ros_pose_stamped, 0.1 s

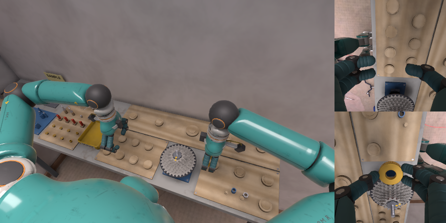R 344 -165 134, -1 9 -100, -100 -4 1, 37, tips 0 -27 145, 12 26 146, -12 26 146. L 309 171 140, -1 2 -100, 100 -1 -1, 45, tips 0 32 130, 12 -30 131, -12 -31 131. Base. Camera 13 -206 749, 59 31 -74, 36 -93 -10
right_pose: {position: {x: 0.3439, y: -0.1651, z: 0.1340}, orientation: {x: -0.722, y: 0.691, z: 0.035, w: 0.027}}
right_gripper: {position: 0.0366}
right_thumb: {thumb_x: 0.0000, thumb_y: -0.0274, thumb_z: 0.1452}
right_index: {index_x: 0.0115, index_y: 0.0263, index_z: 0.1464}
right_middle: {middle_x: -0.0115, middle_y: 0.0264, middle_z: 0.1464}
left_pose: {position: {x: 0.3095, y: 0.1714, z: 0.1401}, orientation: {x: -0.710, y: -0.705, z: -0.003, w: 0.011}}
left_gripper: {position: 0.0452}
left_thumb: {thumb_x: 0.0000, thumb_y: 0.0320, thumb_z: 0.1295}
left_index: {index_x: 0.0115, index_y: -0.0301, index_z: 0.1306}
left_middle: {middle_x: -0.0115, middle_y: -0.0305, middle_z: 0.1309}
base: {forward: 0.0000, left: 0.0000, turn_left: 0.000}

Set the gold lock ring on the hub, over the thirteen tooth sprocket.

right_pose: {position: {x: 0.3416, y: -0.1332, z: 0.1538}, orientation: {x: -0.850, y: 0.526, z: 0.018, w: 0.012}}
right_gripper: {position: 0.0221}
right_thumb: {thumb_x: 0.0000, thumb_y: -0.0210, thumb_z: 0.1441}
right_index: {index_x: 0.0115, index_y: 0.0211, index_z: 0.1455}
right_middle: {middle_x: -0.0115, middle_y: 0.0212, middle_z: 0.1455}
left_pose: {position: {x: 0.3093, y: 0.1714, z: 0.1398}, orientation: {x: -0.710, y: -0.705, z: -0.003, w: 0.011}}
left_gripper: {position: 0.0456}
left_thumb: {thumb_x: 0.0000, thumb_y: 0.0327, thumb_z: 0.1296}
left_index: {index_x: 0.0115, index_y: -0.0309, index_z: 0.1306}
left_middle: {middle_x: -0.0115, middle_y: -0.0306, middle_z: 0.1308}
base: {forward: 0.0001, left: -0.0002, turn_left: 0.000}
